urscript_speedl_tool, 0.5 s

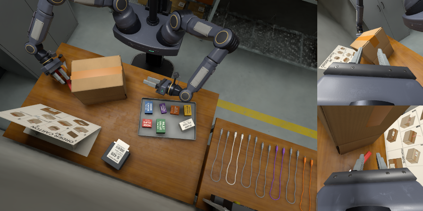R -500 1013 501, 54 66 -53, -27 -46 -85, 36. L -5 894 453, -91 11 41, 38 64 67, 45. Base. Camera 1937, 6 94 33, 100 -6 0

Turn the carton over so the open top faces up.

speedl(in_tool([0.020, 0.025, 0.004, 0.01, 0.23, -0.80]), a=5) # right
rq_move(255) # right
speedl(in_tool([-0.016, 0.052, 0.089, 0.41, 0.14, -1.14]), a=5) # left
rq_move(150) # left
set_base([0.000, 0.000, 0.000])
